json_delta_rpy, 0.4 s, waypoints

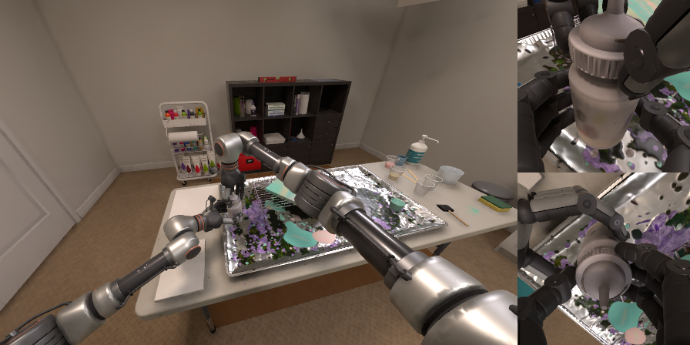R 691 -20 185, 0 0 -100, 87 -49 0, 47, tips 0 -33 144, 23 20 146, 0 32 146, -23 23 147. L 687 -16 122, 54 -78 -31, -82 -57 0, 54, tips 0 37 144, 23 -33 146, 0 -35 146, -23 -34 146. Base. Camera 138 -17 653, 83 -16 -53, -19 -98 0

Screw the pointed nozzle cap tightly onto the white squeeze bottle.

{"right": {"position": {"x": -1.0, "y": 1.1, "z": -2.5}, "rotation": {"roll": 0.1, "pitch": 0.1, "yaw": 0.1}, "grip": 0.25, "thumb": {"thumb_x": 0.0, "thumb_y": 20.6, "thumb_z": -5.7}, "index": {"index_x": 0.0, "index_y": -10.8, "index_z": -3.6}, "middle": {"middle_x": 0.0, "middle_y": -11.0, "middle_z": -2.0}, "ring": {"ring_x": 0.0, "ring_y": -11.0, "ring_z": -3.1}}, "left": {"position": {"x": 0.0, "y": -0.6, "z": 0.8}, "rotation": {"roll": -0.1, "pitch": -0.1, "yaw": 0.0}, "grip": 0.31, "thumb": {"thumb_x": 0.0, "thumb_y": -26.1, "thumb_z": -7.3}, "index": {"index_x": 0.0, "index_y": 13.5, "index_z": -3.0}, "middle": {"middle_x": 0.0, "middle_y": 14.5, "middle_z": -2.9}, "ring": {"ring_x": 0.0, "ring_y": 14.0, "ring_z": -2.9}}, "base": {"forward": 0.0, "left": -0.3, "turn_left": 0.0}}
